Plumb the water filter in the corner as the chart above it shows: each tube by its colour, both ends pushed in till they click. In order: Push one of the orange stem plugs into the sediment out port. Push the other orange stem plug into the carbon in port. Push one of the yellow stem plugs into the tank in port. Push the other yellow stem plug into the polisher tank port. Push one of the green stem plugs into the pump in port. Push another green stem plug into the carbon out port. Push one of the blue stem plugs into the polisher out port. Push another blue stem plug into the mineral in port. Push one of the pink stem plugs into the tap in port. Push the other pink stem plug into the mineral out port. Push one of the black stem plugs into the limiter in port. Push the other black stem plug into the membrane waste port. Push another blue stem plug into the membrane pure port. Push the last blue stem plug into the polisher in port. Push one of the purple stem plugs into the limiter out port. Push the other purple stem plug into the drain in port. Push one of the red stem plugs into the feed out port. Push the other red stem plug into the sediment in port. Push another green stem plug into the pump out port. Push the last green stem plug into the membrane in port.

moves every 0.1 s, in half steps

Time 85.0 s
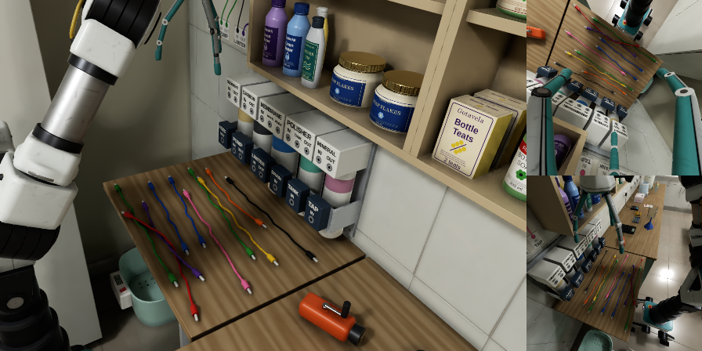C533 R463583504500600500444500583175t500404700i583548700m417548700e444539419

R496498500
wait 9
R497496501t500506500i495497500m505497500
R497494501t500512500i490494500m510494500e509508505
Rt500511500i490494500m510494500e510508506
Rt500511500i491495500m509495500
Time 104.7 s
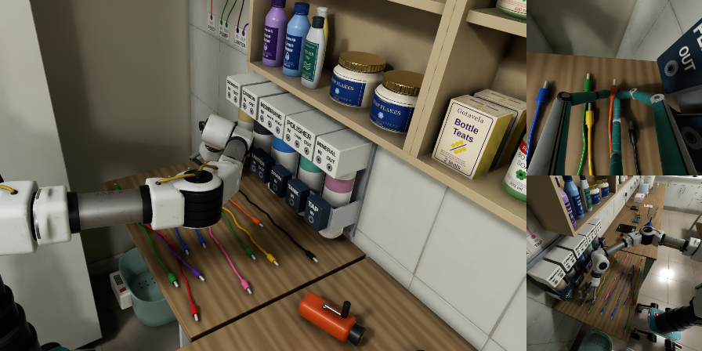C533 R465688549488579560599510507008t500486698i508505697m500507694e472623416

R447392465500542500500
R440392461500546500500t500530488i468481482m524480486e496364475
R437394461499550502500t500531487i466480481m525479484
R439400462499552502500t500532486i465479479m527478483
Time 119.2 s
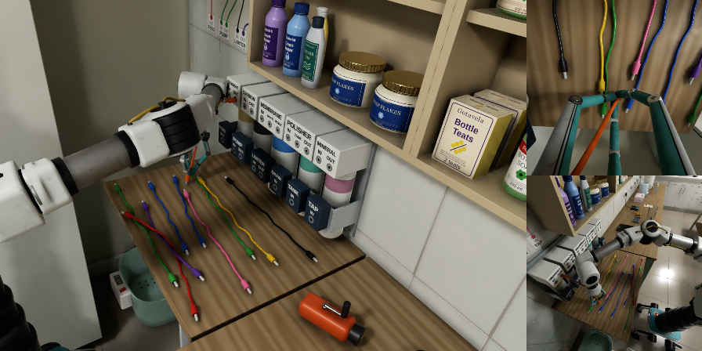C533 R453684533497600504401498488000t500499699i507503699m493504699e456600441

Rt500509496
hold
R497498501t500508496i488494495m512493495
Rt500499498i495498497m505497497
Rt500482500i509506499m491505499
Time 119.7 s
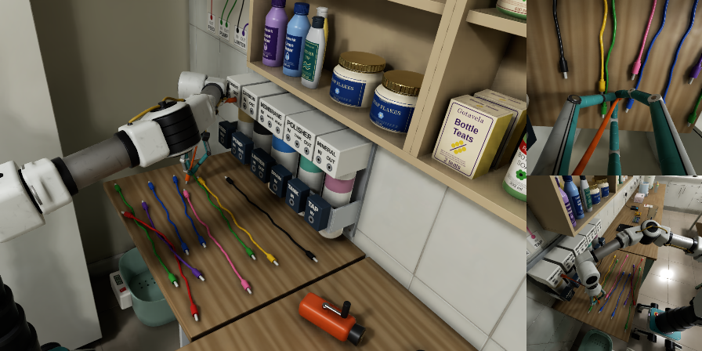C533 R453684533497600504401498488001t500497698i508503699m492504699e456600441

Rt500472501i519512500m481511500
Rt500475501i519512501m481511501
hold
hold
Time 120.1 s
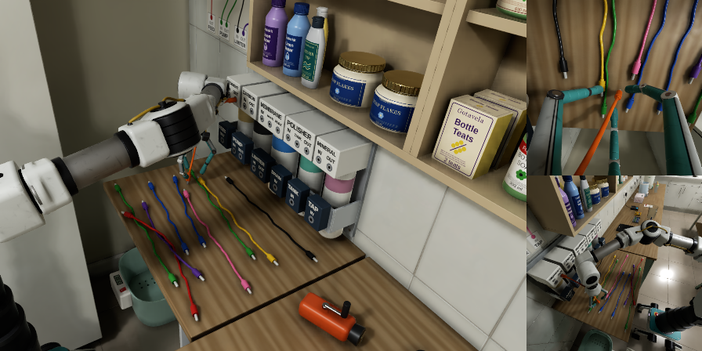C533 R453684533497600504401498488049t500469699i527516699m473515699e456600441

hold
hold
hold
R497484498
R497472494t500502500i498499500m502499500
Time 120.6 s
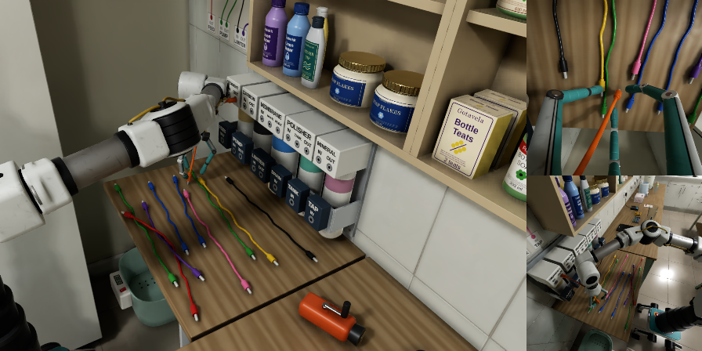C533 R453684533497600504401498488050t500468699i527516699m473515699e456600441

R493472480t500504500i496498500m504498500
R491482467t500504500
R491494463i497498500m503498500
R496500467t500509498i489494497m511494497
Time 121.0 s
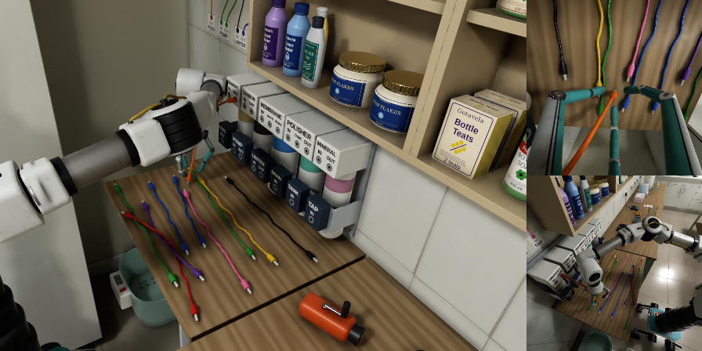C533 R452681529497600504401498488041t500473699i523514699m477513699e458597437

R497502477t500502500i497498500m503498500
R499502486t500498501i503501501m497502501
hold
R499500497
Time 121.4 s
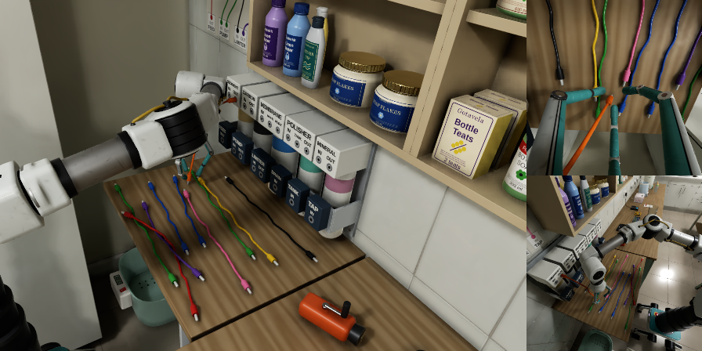C533 R452681526497600504401498488039t500474699i522512699m478513699e460597435

hold
hold
hold
R493500512502500501500t500503500i498499500m502499500
R489502524t500503499i497499499m503498499
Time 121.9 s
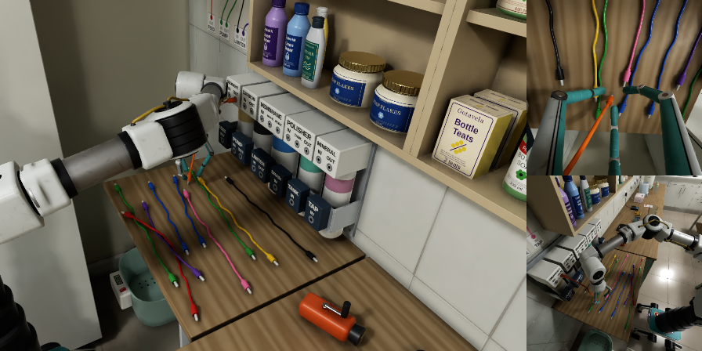C533 R452682527497600504401497488037t500475699i522512699m478513699e460597435

R491504532502500504500t500509498i488494497m512493497
R494504534t500500501i500500501m500500501
R499504525t500506498i493496498m507496498
R498502515t500498501i504502502m496502502
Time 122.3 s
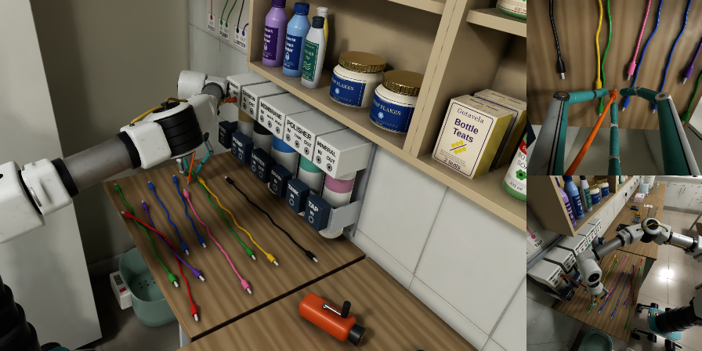C533 R452683532495600505401496488022t500481698i515509698m485509698e458599439

R498500508
hold
hold
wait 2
R499506506
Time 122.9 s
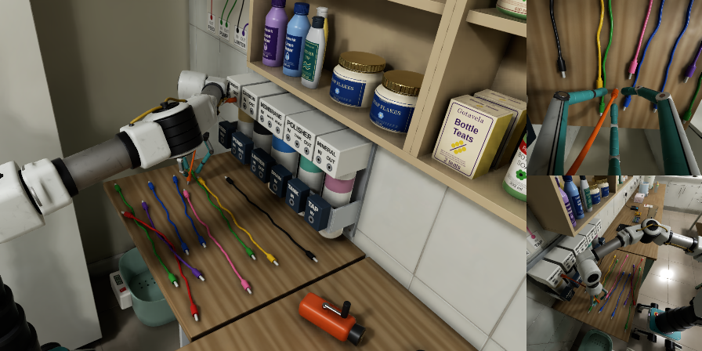C533 R452683532495600505401496488031t500478700i519511700m481511700e457600439

R498514511t500501500i499499500m501499500
R498516511t500505499i493496498m507496498
Rt500502500i498499500m502499500
hold
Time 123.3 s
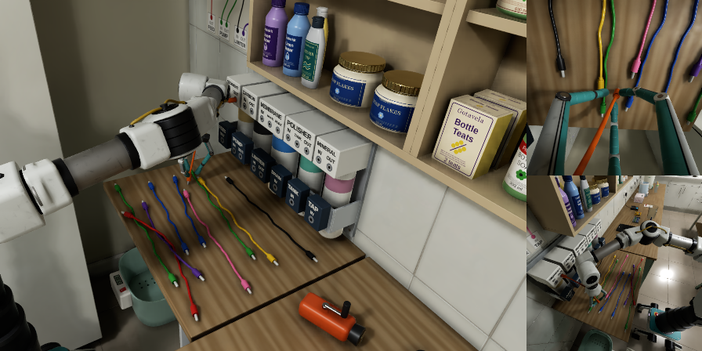C533 R452685534495600505401496488024t500481699i516509699m484509699e457601441

hold
Rt500502500i498499500m503499500
Rt500505500i495497500m505497500
Rt500505500m505497500
Rt500505500i495497500m505497500
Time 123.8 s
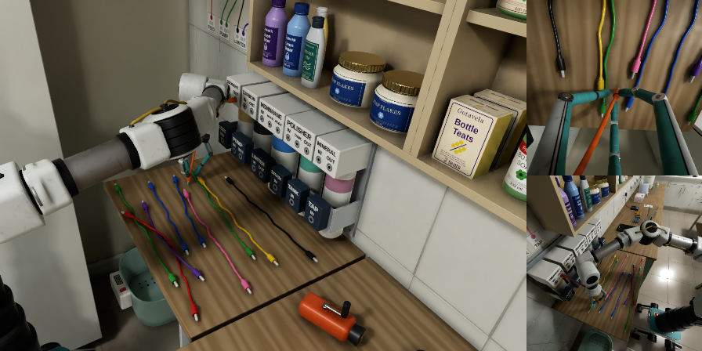C533 R452685534495600505401496488016t500485699i513507700m488507700e457601441

Rt500505500i495497500m505497500
Rt500505500i495497500m505497500
Rt500505500i499500500m501500500
Rt500505500
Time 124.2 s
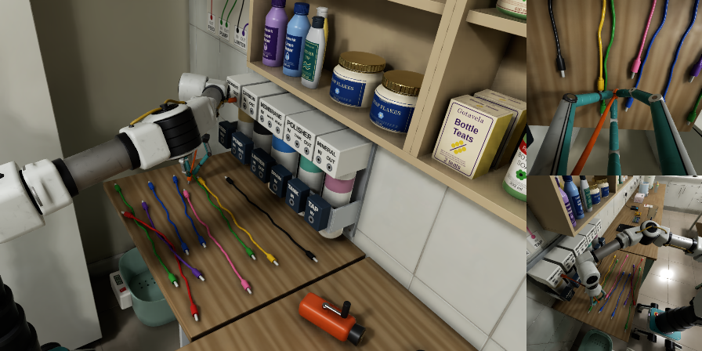C533 R452685534495600505401496488008t500491700i510505700m490505701e457601441

Rt500504498i492496497m508496497
Rt500507497i486492495m514492495
Rt500507497m514492495
Rt500509497i486493495m515492494
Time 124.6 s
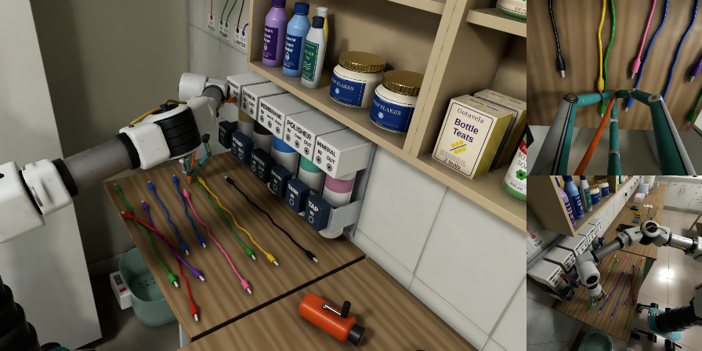C533 R452685534495600505401496488005t500493699i508503699m491504700e457601441

Rt500510496i485493494m516492493
Rt500511496i484492494m518491493
Ri483491493m519490492
Rt500513495i481490492m520489491
Rt500514494i480490491m521489490
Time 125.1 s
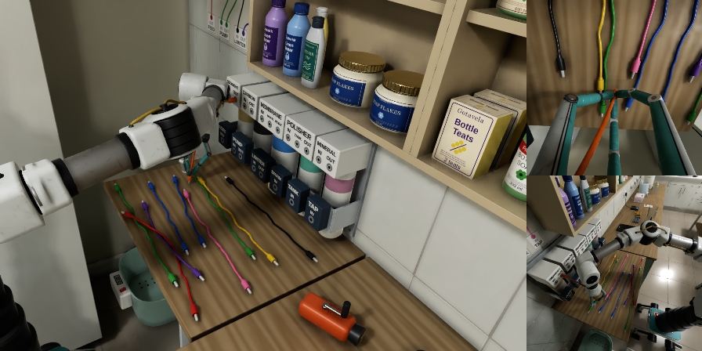C533 R452685534495600505401496488004t500493699i508503699m492504700e457601441

R496488500t500515494i479489491m523488490
R493466496t500516494i477488490m524487489
R481438489t500516493i477488489m525486488
R466412478t500513495i481491492m521489491
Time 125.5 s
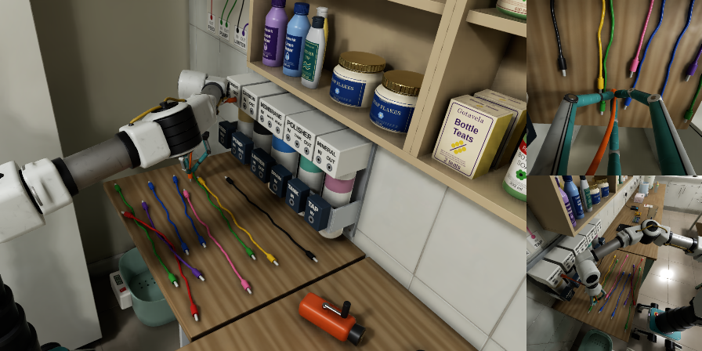C533 R452682533495600505401496488003t500493699i508503699m492504700e457599440

R452396470
R446386462e498426467
R448390463503494495500
R457402466508484486500
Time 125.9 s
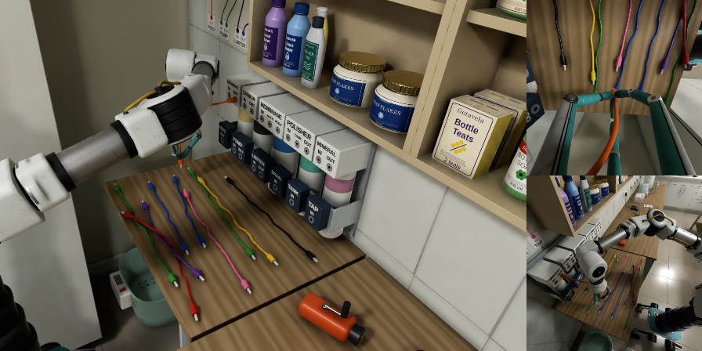C533 R444665528496600506401497488003t500493699i508503699m492504700e457588435

R469420473513474477500
R481434480517468471500
R488444484518466469500
R494448487518466469500
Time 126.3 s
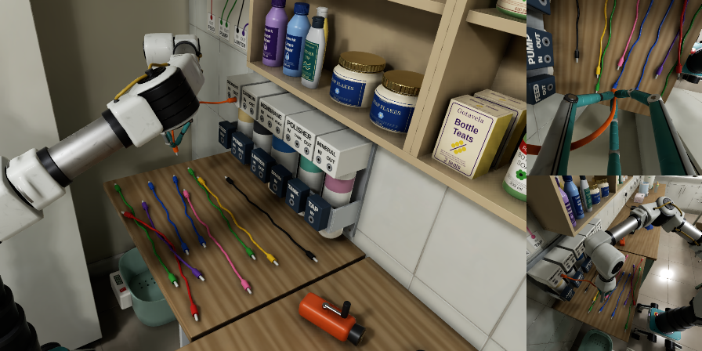C533 R442654525508599515404512473003t500493699i508503699m492504700e456577428

R495450488516466468500
R499452490515468467500
R501454491514468464500
R502454492512470463500
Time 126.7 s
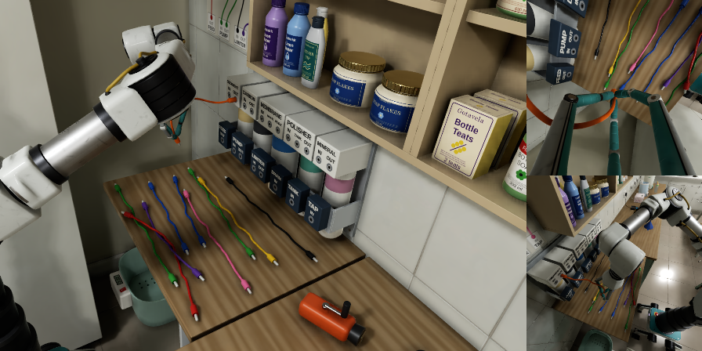C533 R443646524522594526414531459003t500493699i508503699m492504700e455570421

R502456492511470460500
R502458492510470459500
R502460492508470458500
R504462493507472460500
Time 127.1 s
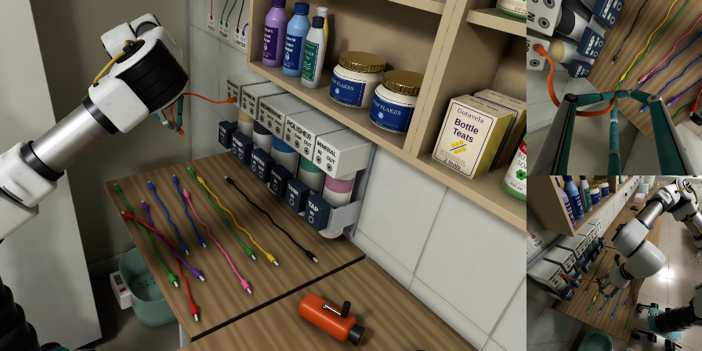C533 R444639523537586536431551448003t500493699i508503699m492504700e453563417

R506464494505472459500
R507466495506474457500
R509470496504474456500
R511472497503476455500e474462485
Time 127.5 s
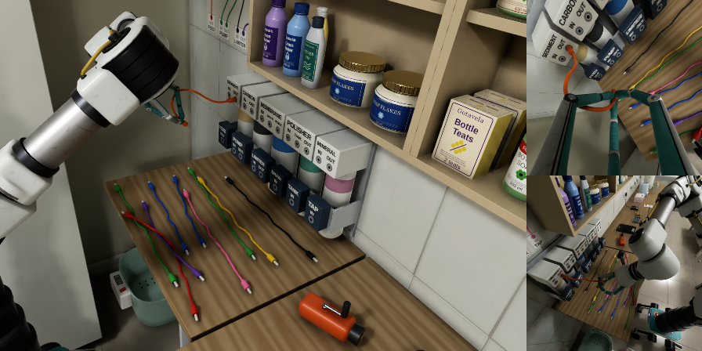C533 R447633523549575545453566441003t500493699i508503699m492504700e450557413

R514476499503478455500
R516478500501478454500
R518484501501480454500
R522486501499482453500
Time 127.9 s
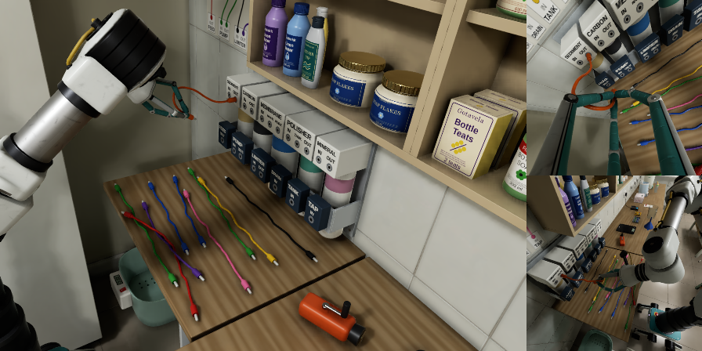C533 R451629523560561552478575437003t500493699i508503699m492504700e445552412

R526490503499484453500
R532494505497484452500
R533496507496486451500
R536500509496486451500e475492527
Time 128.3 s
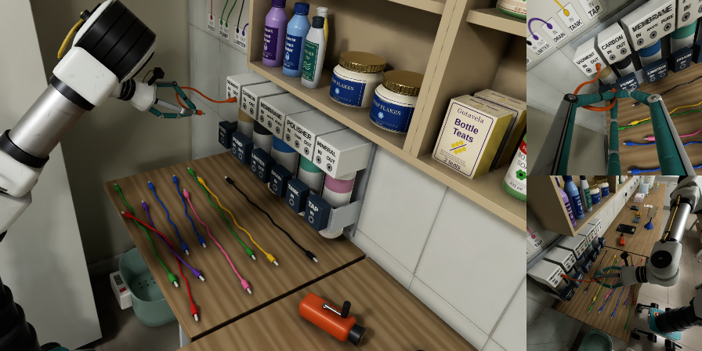C533 R456627524569545557503576435003t500493699i508503699m492504700e442549414

R538502510497488450500e474494533
R537504512497490450500e474498541
R536504514496492451500e477504544
R533504515495494456500e479508545
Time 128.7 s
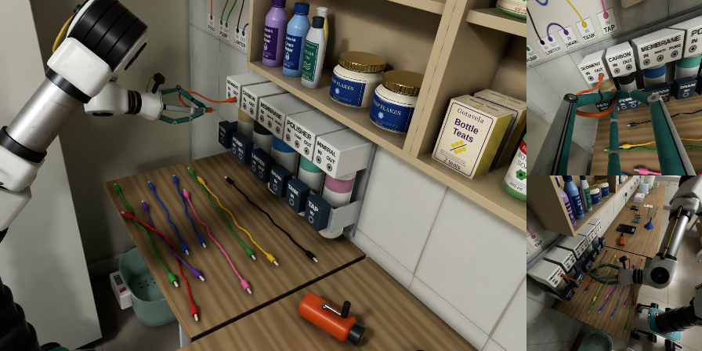C533 R463626526575528560527571435003t500493699i508503699m492504700e437549420

R530504515495496460500e483512546
R530504515496498463500e483514546
R529506517497498466500e485518547
R530508520496498467500e485522549
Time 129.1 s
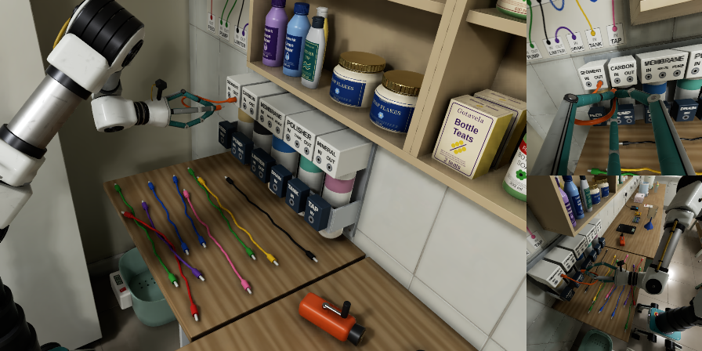C533 R469626528578513562542562434003t500493699i508503699m492504700e434551427

R534510522496500467500e487526550
R536512525496500467500e490532554
R540514527495500472500e495534548
R542512531e506532534
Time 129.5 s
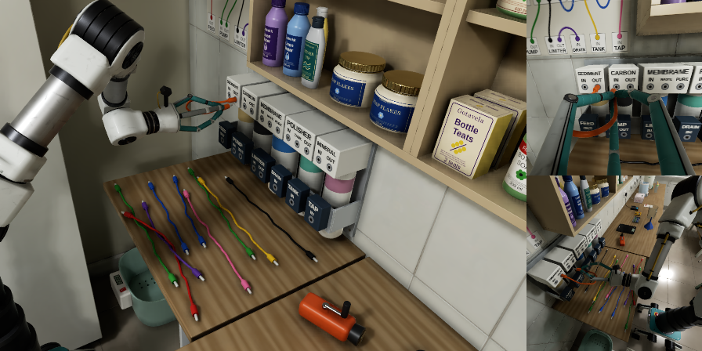C533 R475628532579502562552552432003t500493699i508503699m492504700e432555435

R538510526e512526519
R527506518e511518509
R515502511
hold
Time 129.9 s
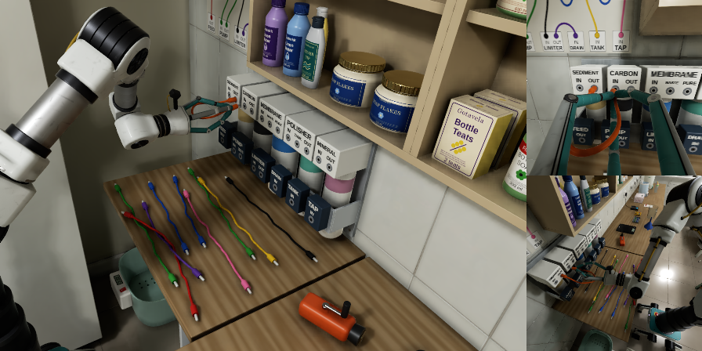C533 R481629535579499562554549432003t500493699i508503699m492504700e433558437

hold
R497498501
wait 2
R495498504498508503500
R496496507496516507500
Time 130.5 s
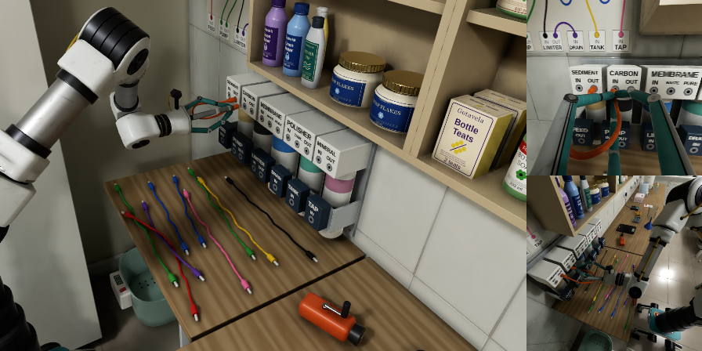C533 R481629536579500561553549431003t500493699i508503699m492504700e433558437

R496496511495522509500
R499496513492522509500
R504496514493518508500
R509496512
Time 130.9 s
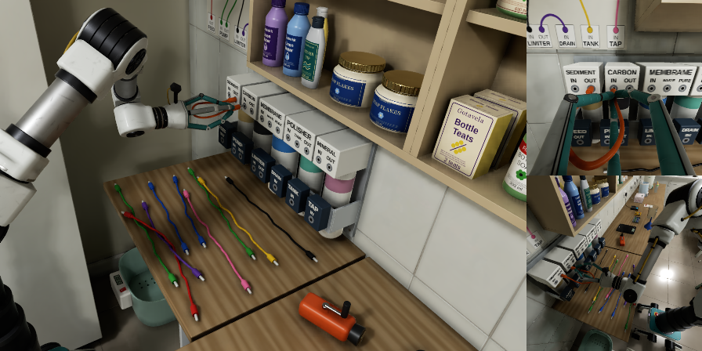C533 R482629537585505552543549424003t500493699i508503699m492504700e432559440

R512498511499504502500
R510498510
R507498508
Rt500515494i478489490m524487489
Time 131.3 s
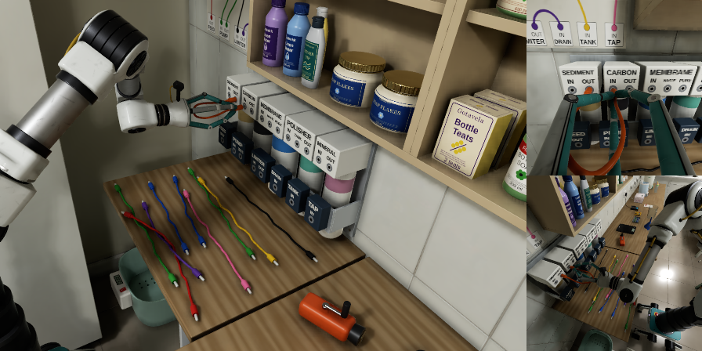C533 R483630538586506550541549423003t500494699i508503699m492504700e432560441

Rt500517493i476488488m526485487
Rt500519492i473486487m528484486
hold
hold
R506498506
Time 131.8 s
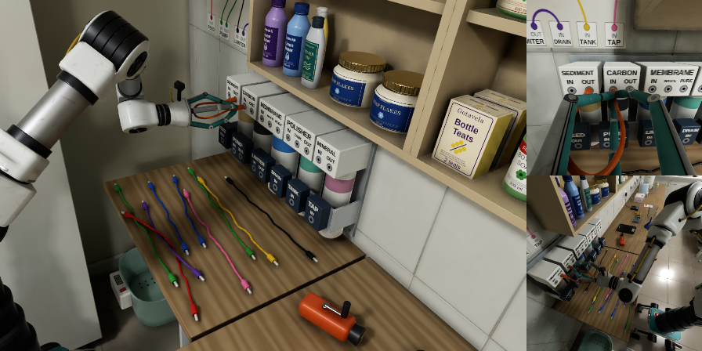C533 R484630538586506550541549423003t500494698i508503699m492504700e432560441

R511496509
R516496512
R522496517
R526498519
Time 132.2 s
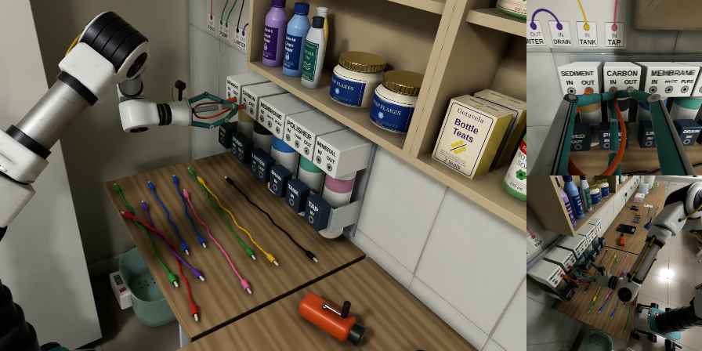C533 R485629539586506550541549423003t500494698i508503699m492504700e433561441

R530498520
R527498518e504508505
hold
R517498510
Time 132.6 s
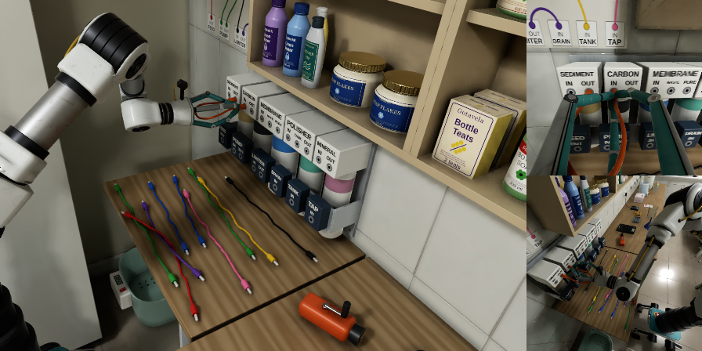C533 R486629540586507550541549423003t500494698i508503699m492505699e433561441

R507498504
R501498498
R496498495
R494498494
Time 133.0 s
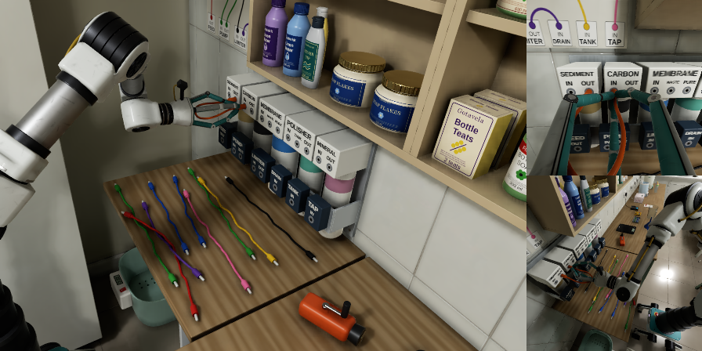C533 R486629539586506550541549423003t500494698i508503699m492504699e433561441

hold
hold
Rt500513495i481491491m521488491
Rt500515494i478489490m523487489
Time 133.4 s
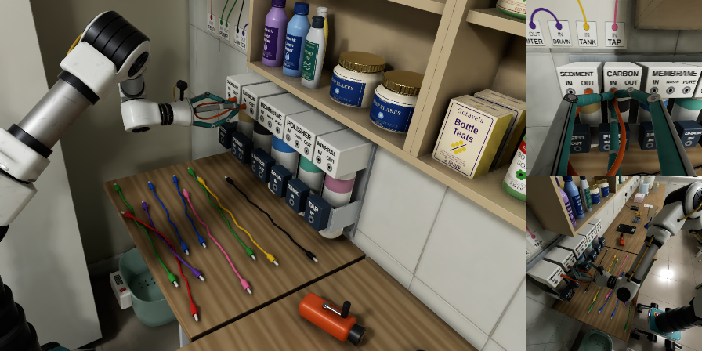C533 R486629539586506550541549423003t500494698i508502699m492504700e433560441

Rt500517493i476488488m526486487
Rt500514494i479490490m523487489
Rt500503498i491497495m510495495
R497496498t500490500i506505499m495503499
Rt500486501i511509500m490507500
Rt500486502i512510502m489508501
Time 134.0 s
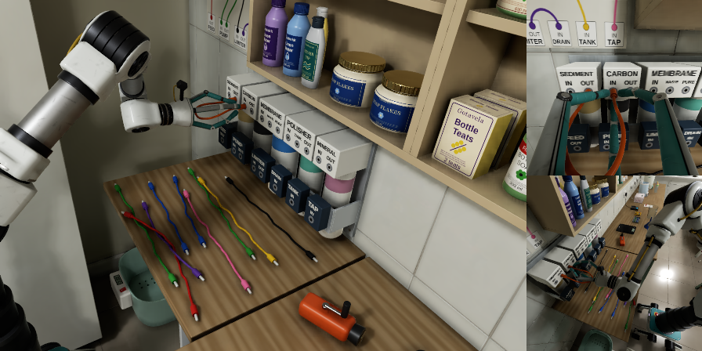C533 R485629539586506550541549423023t500481699i515509699m485509699e433560440

R496496500t500494501i506504501m493504501
Rt500499500m498501500
hold
Rm501500500
hold
R496498500
R494498499
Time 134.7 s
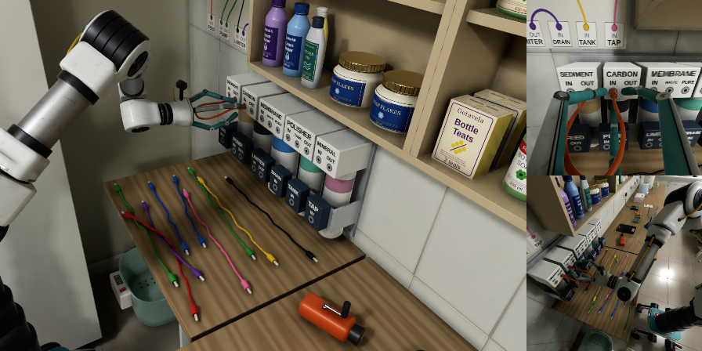C533 R485629539586506550541549423031t500478699i519511699m481511700e433560440

R482498492
R465498480
R446500466499500502500
R428500456494500506500e481470485
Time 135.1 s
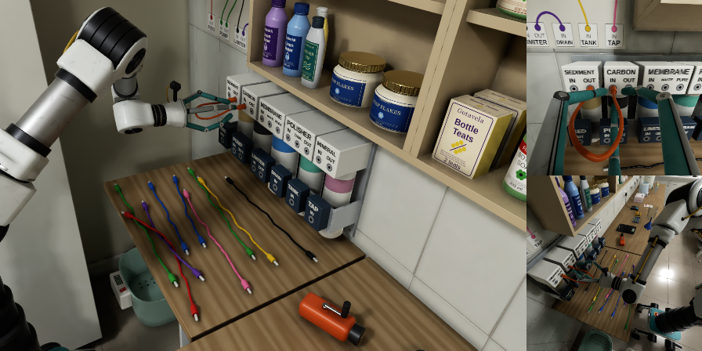C533 R480629535586507550541549423031t500478699i519511699m482511700e432558440

R426498453488500516500e485462470
R433494457483502525500
R445490464478502534500
R452490470474502538500
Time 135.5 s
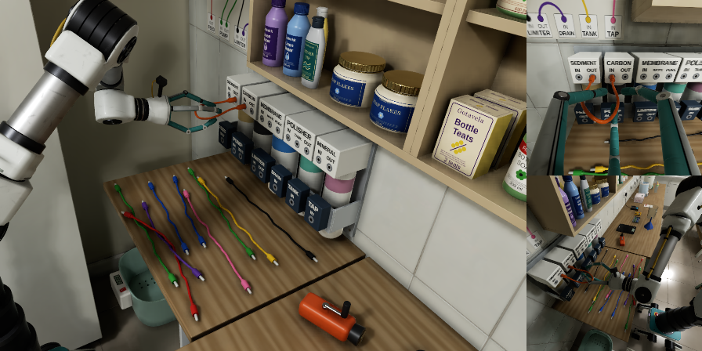C533 R470630529585522548534547419031t500478699i519511699m482511700e430552434

R457490475473500540500
R457490478473500540500
R460490477474498541500
R460490477474498541500
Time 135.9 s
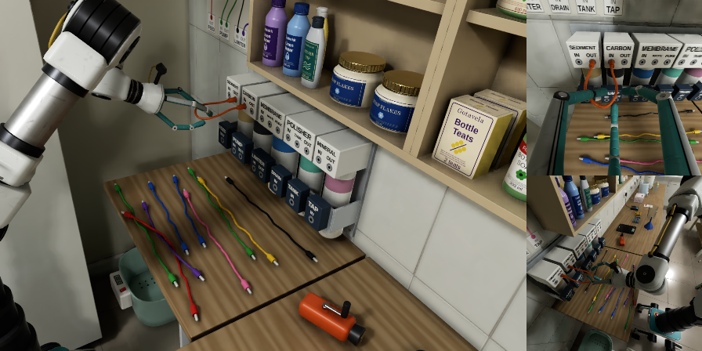C533 R463631524577547543524541412031t500478699i519511699m482511700e434548424

R458490476474498541500
R453490473474500541500e532506461
R465500464479504536500e529508466
R492518447485514530500
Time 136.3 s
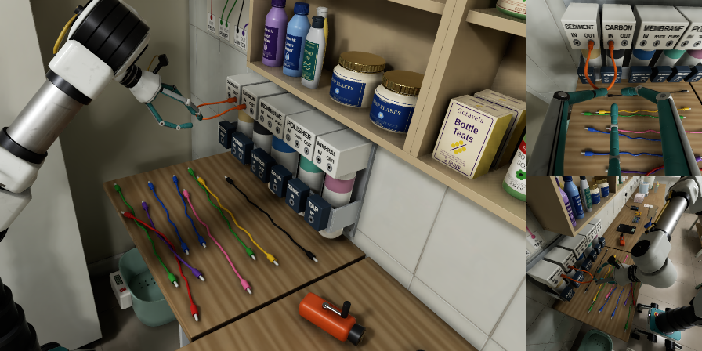C533 R457631519565567535515534407031t500478699i519511699m482511700e439549417

R527536430489526524500
R558552420491536520500
R574560420492542518500
R581560424492546518500
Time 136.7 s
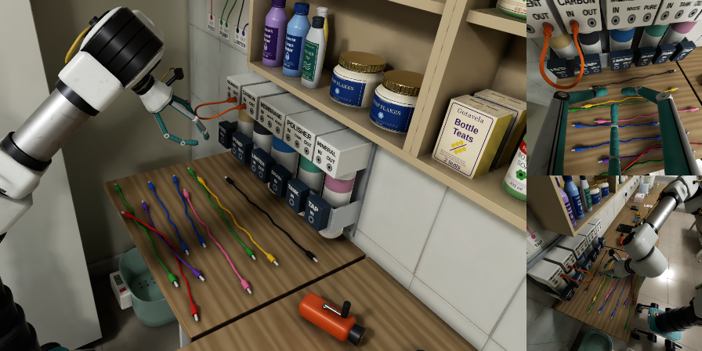C533 R465640506562576520494530405031t500478699i519511699m482511700e445552412

R580558426493546517500e539534488
R578554429492548514500e535532492
R576552433492548514500e531532499
R572552435491548511500e530536504
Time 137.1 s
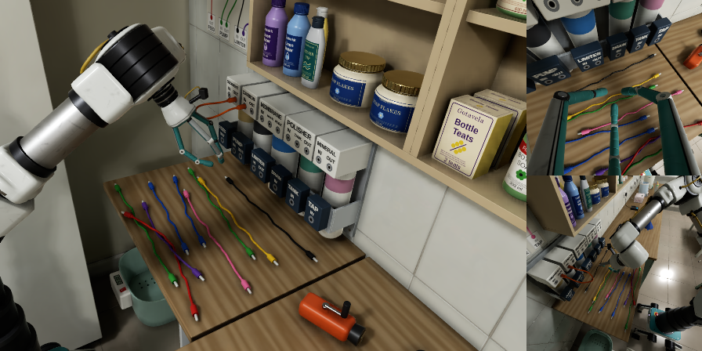C533 R478649493558581501467525409031t500478699i519511699m482511700e451557411

R574552436491548508500
R571552437489548507500
R571550437490548506500e536554509
R574552436488548505500e545566503
